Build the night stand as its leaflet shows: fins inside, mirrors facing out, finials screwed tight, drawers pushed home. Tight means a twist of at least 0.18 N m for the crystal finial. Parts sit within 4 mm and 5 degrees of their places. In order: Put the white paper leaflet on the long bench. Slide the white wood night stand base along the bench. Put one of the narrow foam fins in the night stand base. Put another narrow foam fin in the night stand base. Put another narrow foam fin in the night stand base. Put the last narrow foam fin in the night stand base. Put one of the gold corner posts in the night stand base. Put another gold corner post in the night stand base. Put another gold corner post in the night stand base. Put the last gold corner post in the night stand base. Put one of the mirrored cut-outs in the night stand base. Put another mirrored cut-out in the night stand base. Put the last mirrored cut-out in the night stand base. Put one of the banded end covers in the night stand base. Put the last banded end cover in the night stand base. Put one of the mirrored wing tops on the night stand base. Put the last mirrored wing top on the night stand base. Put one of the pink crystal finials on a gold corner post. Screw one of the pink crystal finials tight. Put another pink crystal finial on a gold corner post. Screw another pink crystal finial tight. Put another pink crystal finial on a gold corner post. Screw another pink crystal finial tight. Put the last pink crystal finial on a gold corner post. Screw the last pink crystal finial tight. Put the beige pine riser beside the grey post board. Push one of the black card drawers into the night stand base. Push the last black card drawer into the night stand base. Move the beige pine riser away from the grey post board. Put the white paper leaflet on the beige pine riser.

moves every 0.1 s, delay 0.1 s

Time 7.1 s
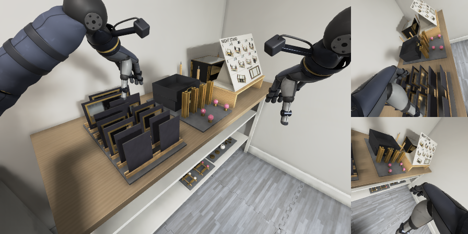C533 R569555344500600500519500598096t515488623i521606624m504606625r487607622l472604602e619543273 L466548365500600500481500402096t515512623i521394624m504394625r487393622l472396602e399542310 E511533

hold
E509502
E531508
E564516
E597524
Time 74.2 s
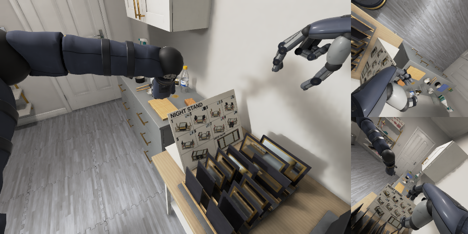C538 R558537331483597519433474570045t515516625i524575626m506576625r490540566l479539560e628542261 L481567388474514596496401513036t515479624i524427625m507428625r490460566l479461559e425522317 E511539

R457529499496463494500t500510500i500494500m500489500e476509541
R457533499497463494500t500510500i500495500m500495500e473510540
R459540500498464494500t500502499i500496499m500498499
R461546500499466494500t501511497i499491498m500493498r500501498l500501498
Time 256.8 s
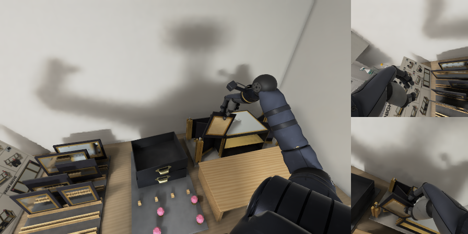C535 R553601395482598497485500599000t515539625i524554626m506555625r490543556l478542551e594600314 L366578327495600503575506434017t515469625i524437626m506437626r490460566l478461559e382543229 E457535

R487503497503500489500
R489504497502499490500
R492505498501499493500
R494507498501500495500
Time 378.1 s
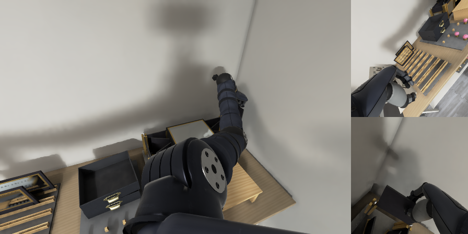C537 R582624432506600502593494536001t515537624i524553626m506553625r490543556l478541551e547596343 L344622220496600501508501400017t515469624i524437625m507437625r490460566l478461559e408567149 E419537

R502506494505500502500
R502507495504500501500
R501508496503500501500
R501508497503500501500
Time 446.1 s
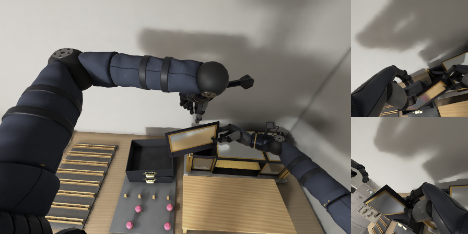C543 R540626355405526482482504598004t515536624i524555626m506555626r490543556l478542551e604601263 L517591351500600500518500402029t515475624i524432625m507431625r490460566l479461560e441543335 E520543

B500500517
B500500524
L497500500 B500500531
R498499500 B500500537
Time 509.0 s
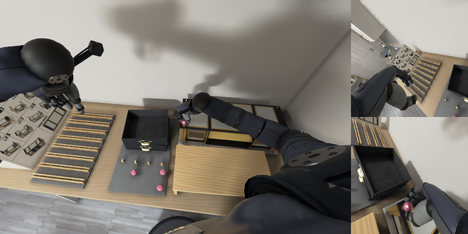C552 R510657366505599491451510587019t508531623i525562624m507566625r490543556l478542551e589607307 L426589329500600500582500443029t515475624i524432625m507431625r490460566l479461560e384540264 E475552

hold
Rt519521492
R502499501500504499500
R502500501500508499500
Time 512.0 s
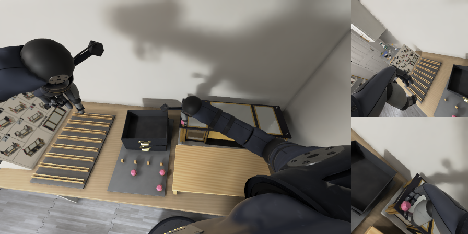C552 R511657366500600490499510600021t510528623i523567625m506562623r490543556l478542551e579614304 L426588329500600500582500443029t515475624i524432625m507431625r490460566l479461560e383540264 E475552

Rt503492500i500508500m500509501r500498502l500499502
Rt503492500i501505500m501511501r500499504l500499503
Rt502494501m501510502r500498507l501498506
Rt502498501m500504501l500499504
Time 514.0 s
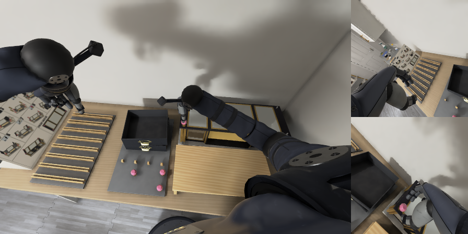C552 R506643363502599490486510598042t515518624i524575625m506575625r490540566l479539560e579612308 L426589329500600500582500443029t515475624i524432625m507431625r490460566l479461560e384540264 E475552

R458504467500472500500
R455507464499470500500
R454508463499470500500
R454510463499470501500
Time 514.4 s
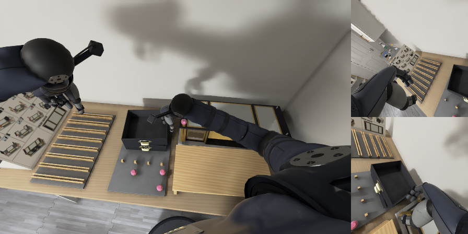C552 R487646348507599491443511582042t515518624i524575625m506575625r490540566l479539560e572613310 L426588329500600500582500443029t515475624i524432625m507431625r490460566l479461560e384540264 E475552

R454512463500471501500
R455516464500471501500
R456519464499471501500
R458524466499472500500
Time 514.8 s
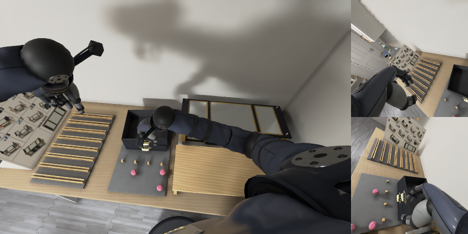C552 R468651332510599495414511549042t515518624i524575625m506575625r490540566l479539560e561616311 L426588329500600500582500443029t515475624i524432625m507431625r490460566l479461560e384540264 E475552

R460529468500473500500
R466537472500475501500
R473544478500478501500
R483546486500485501500
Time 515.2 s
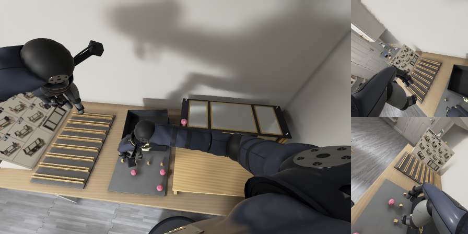C552 R453663320511599498402511517042t515518624i524575625m506575625r490540566l479539560e551618310 L426588329500600500582500443029t515475624i524432625m507431625r490460566l479461560e384540264 E475552

R492543494500491501500
R499535498
R501525500
R501513500
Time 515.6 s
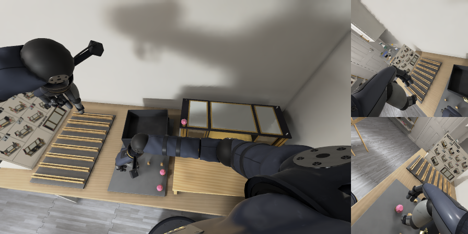C552 R448681316511599500401511500042t515518624i524575625m506575625r490540566l479539560e545620307 L426588329500600500582500443029t515475624i524432625m507431625r490460566l479461560e384540264 E475552

hold
hold
hold
R500507502
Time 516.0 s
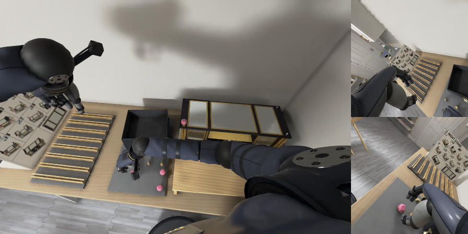C552 R448684316511599500401511501042t515518624i524575625m506575625r490540566l479539560e545620306 L426588329500600500582500443029t515475624i524432625m507431625r490460566l479461560e384540264 E475552

R500515503500501500500
R500521502
R500522502
R500520501
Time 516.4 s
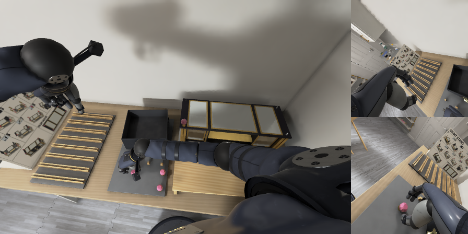C552 R448691317511599500401511502042t515518624i524575625m506575625r490540566l479539560e543621305 L426588329500600500582500443029t515475624i524432625m507431625r490460566l479461560e384540264 E475552

R500517500
R500510499
hold
hold
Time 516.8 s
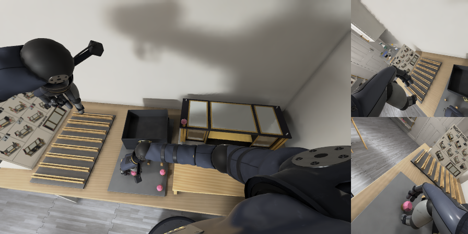C552 R448697317511599500401511502042t515518624i524575625m506575625r490540566l479539560e541622303 L426588329500600500582500443029t515475624i524432625m507431625r490460566l479461560e384540264 E475552

Rt500505500i500497500m500496500
Ri500496500m500495500
Rt500505500i500496500m500495500
Rt500504500i500496500m500495500
Rt500504500i500496500m500495500
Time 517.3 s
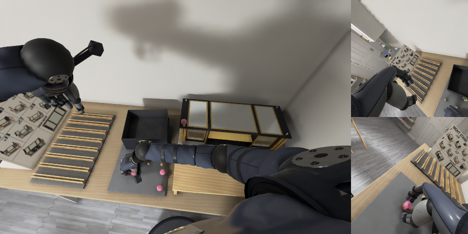C552 R448696317511599500401511502032t515524624i524571625m506570625r490540566l479539560e541622303 L426588329500600500582500443029t515475624i524432625m507431625r490460566l479461560e384540264 E475552

Rt500504500i500496500m500495500
Rt500504500i500496500m500495500
Rt500499500i500496500m500499500
Ri500496500
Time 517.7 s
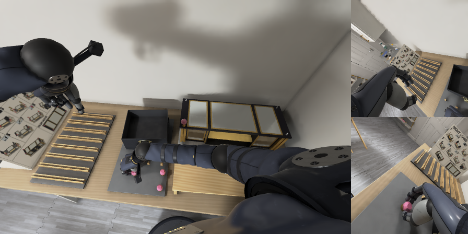C552 R448696317511599500401511502024t515527625i524566625m506565626r490540566l479539560e541622303 L426588329500600500582500443029t515475624i524432625m507431625r490460566l479461560e384540264 E475552

Ri500496500
Ri500495500
Rt500504499i500499500m500498499
Rt501509498i500499499m500496498r500500498l500500499
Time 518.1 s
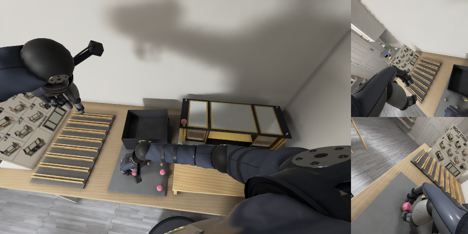C552 R448696317511599500401511502025t515524625i524562626m506565626r490540566l479539560e541622303 L426588329500600500582500443029t515475624i524432625m507431625r490460566l479461560e384540264 E475552

Rm500496499r500500497l500500497
Ri499497499r500500497
Rt500508499i499496499m500496499r500500497l501500497
Rt500510498i499495499m500495498r500500497
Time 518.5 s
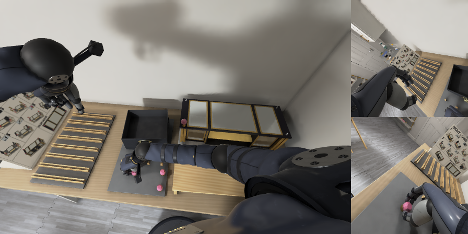C552 R448696317511599500401511502022t515527624i524563625m506564625r490540563l479539557e541622303 L426588329500600500582500443029t515475624i524432625m507431625r490460566l479461560e384540264 E475552

Rr500500497l501501498
Rt501510498m499494498r500500497l500501498
R500499500l500500498
R500492500r500501498l500500498
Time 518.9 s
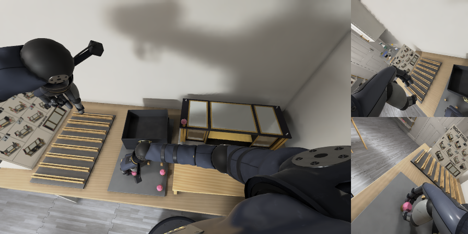C552 R448696317511599500401511502022t515527624i524562625m506564625r491540560l479540554e541622303 L426588329500600500582500443029t515475624i524432625m507431625r490460566l479461560e384540264 E475552

R500481501
R501467501
R502457503i499495498r499501499l500501499e512491515
R507450510500501500500
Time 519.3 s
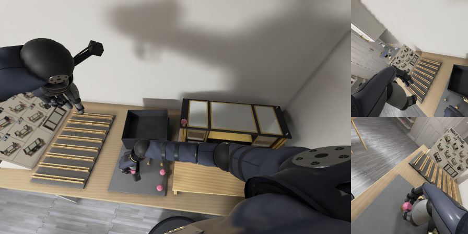C552 R448686317510599500401510502021t515527624i524563625m506564625r491541558l479540552e545620306 L426588329500600500582500443029t515475624i524432625m507431625r490460566l479461560e384540264 E475552

R514449519500503500500t501513497i499494498m500494498r499501499
R521454529499503500500t501514496m500493497r500501499l500501499
R526461536499503499500t501515496i499493498
R530468542500503499500r500501499
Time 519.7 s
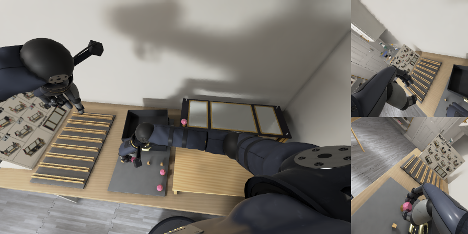C552 R455666327510599499401510505021t515528624i523562625m506564625r490542557l478542551e554613315 L426588329500600500582500443029t515475624i524432625m507431625r490460566l479461560e384540264 E475552

R532474544500503500500r500501499
R533479546499504500500t500512497i499494499
R534482547499504500500t500510498i499495499m500495498
R535485547500503500500
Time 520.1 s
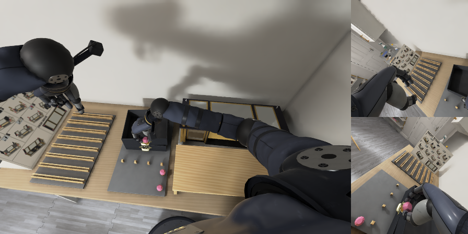C552 R469655346510599498401510511021t515528624i523562625m506564625r490543556l478542551e564606321 L426588329500600500582500443029t515475624i524432625m507431625r490460566l479461560e384540264 E475552

R535486548500503499500
R535488548500504499500
R535490548500504500500
R535492548500504500500
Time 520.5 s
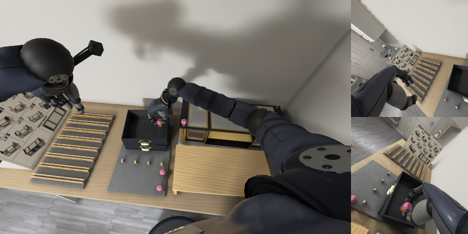C552 R484650366511599498402511516021t515527625i523562625m506564625r490543556l478542551e570599324 L426588329500600500582500443029t515475624i524432625m507431625r490460566l479461560e384540264 E475552

R535492549501504500500
R535494548501504500500t500512497i500494498m500493498
R536495548500504500500t500514496
R536496548500504499500i499493498m500492497
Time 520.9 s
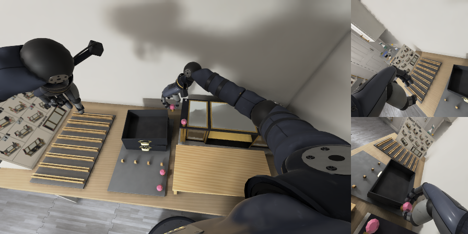C552 R499647387510599497403510521021t515527625i524562625m506564625r490543556l478542551e570594328 L426588329500600500582500443029t515475624i524432625m507431625r490460566l479461560e384540264 E475552

R534497548501504499500t501514496
R529502541501503500500
R522508532501503500500
R512515517
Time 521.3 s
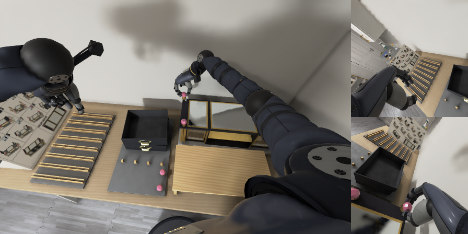C552 R512646405510599497404510526021t514527624i524562625m506564625r490543556l478542551e564589332 L426588329500600500582500443029t515475624i524432625m507431625r490460566l479461560e384540264 E475552

R504517505
R500512500
Rt501510498i499496499m500494498
hold
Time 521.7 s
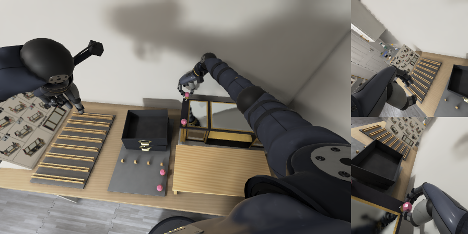C552 R515652409510599497404510528021t514527624i524562625m506564625r490543556l478542551e558588334 L426588329500600500582500443029t515475624i524432625m507431625r490460566l479461560e384540264 E475552

hold
R499502499500500501500
R498505498
R499506498500500501500
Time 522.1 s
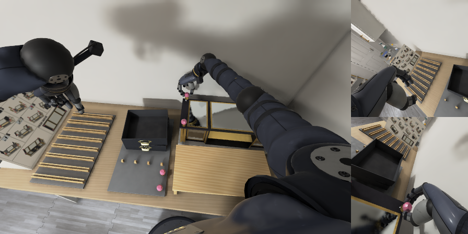C552 R515653409509600497404510528021t515527624i523562625m506564626r490543556l478542551e558589333 L426588329500600500582500443029t515475624i524432625m507431625r490460566l479461560e384540264 E475552

R500506499
R500506500
R500506500
hold
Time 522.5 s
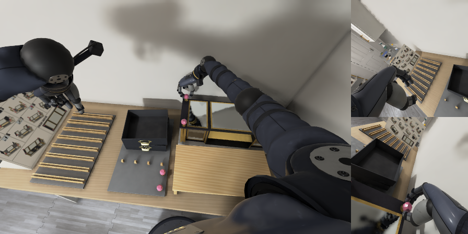C552 R514656409509600497404509528021t515527625i523562625m506564625r490543556l478542551e557589333 L426588329500600500582500443029t515475624i524432625m507431625r490460566l479461560e384540264 E475552

R500503500500502500500t501512497i500495498
R500503501500509500500t501514496i499494498m499493497
R501503501500517500500t502515496i499494498
R500503501500528500500
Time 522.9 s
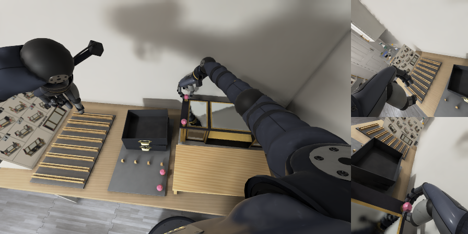C552 R514656409508600497407509536021t515527624i524561625m506563625r490543556l478542551e561592332 L426588329500600500582500443029t515475624i524432625m507431625r490460566l479461560e384540264 E475552

R500503501500537500500e518520484
R500502501500544500500t501515496e507528480
R501502501500549500500e493533479
R501502501500552500500
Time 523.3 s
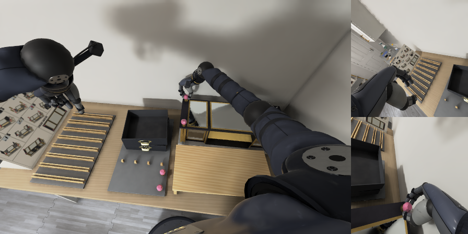C552 R514656409505600493440509580021t515527624i523561625m506563625r490543556l478542551e564602324 L426588329500600500582500443029t515475624i524432625m507431625r490460566l479461560e383540264 E475552

R501502501500553499500
R502502501500554499500
R502502501500555499500
R502502501500555499500
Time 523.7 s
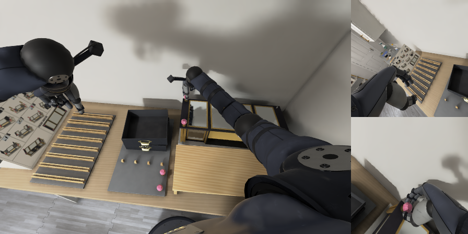C552 R515656410498600491514509599021t514527624i523561625m506563625r490543556l478542551e554607322 L426588329500600500582500443029t515475624i524432625m507431625r490460566l479461560e384540264 E475552

R502502500500555499500
R502502500500548499500
R501502500500534499500
R501502499500519499500
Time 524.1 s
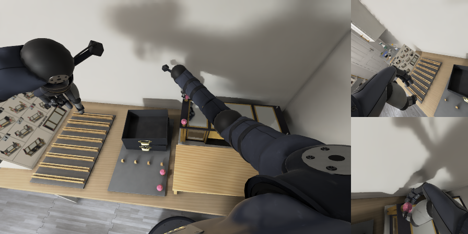C552 R515656410493600494576509565021t514527624i523561625m506563625r490543556l478542551e538601326 L426588329500600500582500443029t515475624i524432625m507431625r490460566l479461560e384540264 E475552

R501502499500508499500
hold
hold
hold
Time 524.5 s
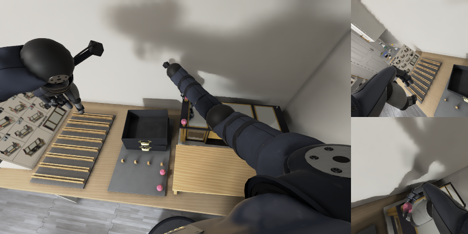C552 R515656410493600495582508556021t514527624i523561625m506563625r490543556l478542551e536600326 L426588329500600500582500443029t515475624i524432625m507431625r490460566l479461560e384540264 E475552

R500502498499500501500t502508498i500497499m500496499
R499501497499499502500t500501500i500499500m500499500
R499501497499493501500t500498500i500501500m500501500
R499502498499483500500t499497500i499502500m500502500
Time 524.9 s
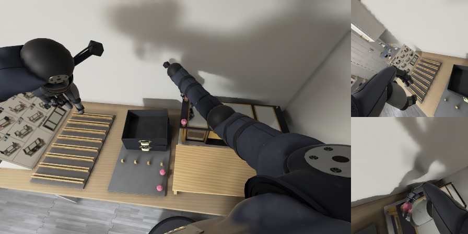C552 R515656409492600495581510558023t515526624i524563625m506565625r490543556l478542551e537601325 L426588329500600500582500443029t515475624i524432625m507431625r490460566l479461560e384540264 E475552

R499502498499467500500t499496500i499503500m500503500
R499500499500454501500t500494500i500507500m500506500r500499502l500499501
R499500499500448501500t501497500i500507500m500506500r500499504l500498504e544510492
R500500499500446501500i500506500l501497504
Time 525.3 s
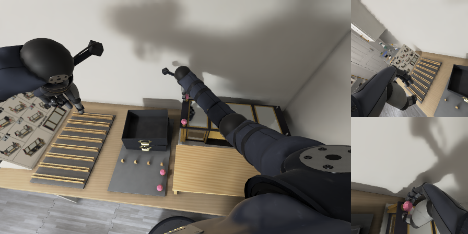C552 R515656409497599490532511594035t514521624i524570625m506571625r490542558l478541552e552607322 L426588329500600500582500443029t515475624i524432625m507431625r490460566l479461560e384540264 E475552

R501500500500446501500i500502500r500499506l501499505
R500499500500447501500r500500504
R499499501500449501500r500500503l500500503
R500498501500452501500m501500500r500500502e509482512
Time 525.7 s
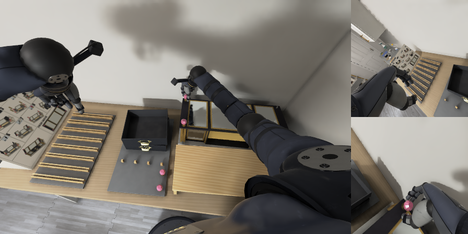C552 R515657408505599490456511589037t515521624i524573625m506573625r490541563l479539557e562604323 L426588329500600500582500443029t515475624i524432625m507431625r490460566l479461560e384540264 E475552

R501499500500454501500l500500502
R501499501500454501500r500500502
R500499501500459501500t500508500i500492500m500492500r500499502
R499498500500469501500t500503500i500498500m500499500
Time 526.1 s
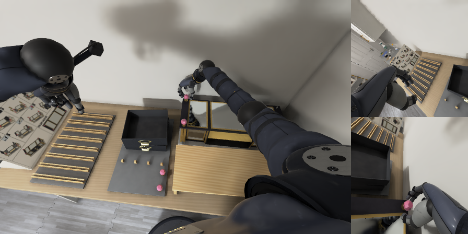C552 R515657409510599495411511543033t515523624i524571626m507571625r490541566l478539559e558595330 L426588329500600500582500443029t515475624i524432625m507431625r490460566l479461560e384540264 E475552

R499499499500482500500t501512497i499494498m499494498r500500499l501500499
R500499500500493500500t500504500i500494500m500495500r499500500l501500500
R501500500500502500500t500499500i500497500m500496500r499500500
R501499500500511500500t500501500i500501500m500501500r500500501
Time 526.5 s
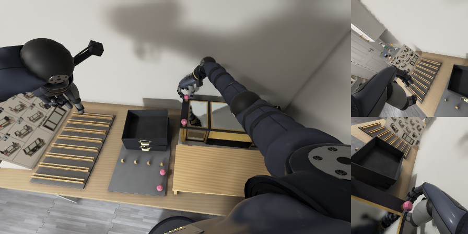C552 R515656409510599496405510530024t515527624i524566626m506566625r490540566l479539559e555592332 L426588329500600500582500443029t515475624i524432625m507431625r490460566l479461560e384540264 E475552

R501500499500522500500t501514496i499496498m500496497r500500498l500500499
R501501500500535500500t503526491i499490496m499489495r500500497l500500497e516527480
R500500500500545500500t504529489i498486496m499486495
R500500500500548500500t504528489i498485496m499486495r500500497l501501497
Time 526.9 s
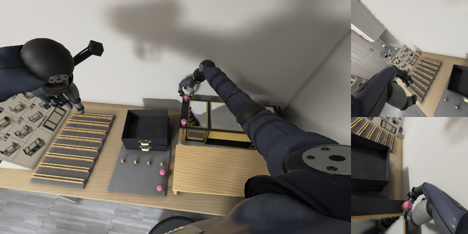C552 R515657408508599492423511563021t515530623i524566624m506565624r490540564l479539557e560599327 L426588329500600499582500443029t515475624i524432625m507431625r490460566l479461560e384540264 E475552

R499500500501548499500t504528489m500486495r500500497
R499500500500550499500l501501498
R500500500500552500500i498485495r500501497l500500498
R500500500500553500500
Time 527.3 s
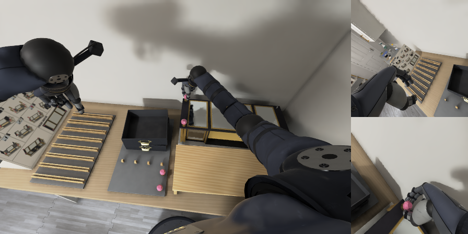C552 R515656409500599489495511599020t515530624i523565625m506565625r490540560l479540554e558607320 L426588329500600500582500443029t515475624i524432625m507431625r490460566l479461560e384540264 E475552

R500500500500553499500t504526490i498487496m499487495r500501497l500500498
R500500500499553499500m499488495l500501498
R500500500499551499500t504526490r500501498
R500500500500539499500t503525490l500501499
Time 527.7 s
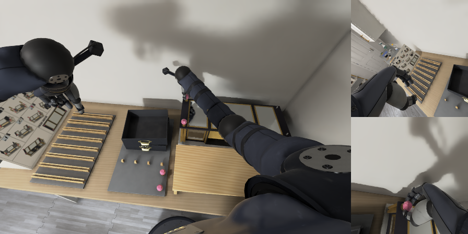C552 R515656409493599491558511580020t515530624i523565625m506564625r490541557l478541552e547607322 L426588329500600500582500443029t515475624i524432625m507431625r490460566l479461560e384540264 E475552

R500500500500524499500t503525491m500489496r500501499
R500499500499511500500
R500499500499504500500
Rt503521493i499490497m500491496r500501499
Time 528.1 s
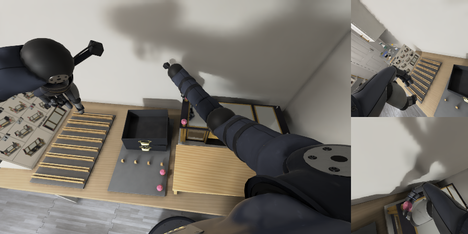C552 R515656409492599494581510558021t515530624i523565625m506564625r490542556l478542551e536602325 L426588329500600500582500443029t515475624i524432625m507431625r490460566l479461560e384540264 E475552

Rt503517495i499492498m500493497l500500499
Rt502513496i499494498m500495498
Rt500505499i500498499m500498499l500500501
R500499500500498500500t500499500i500501500m500501500r500499501l500500501
R500499500500491500500t500498500i500502500m500502500
R500499500500482500500t500497500i500503500m500503500
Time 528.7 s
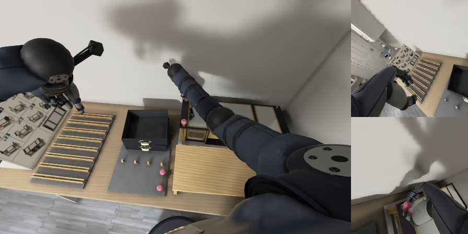C552 R515656409492599494579510560024t515528624i523567625m506566625r490542556l478542551e537603324 L426588329500600500582500443029t515475624i524432625m507431625r490460566l479461560e384540264 E475552

R500500500500468501500t500497500i500504500m500504500
R500501499500455501500t500495500i500504500m500505500r500498503l501498502
R501500499500449500500r500498506l501499502
R501500500500447500500l501498505
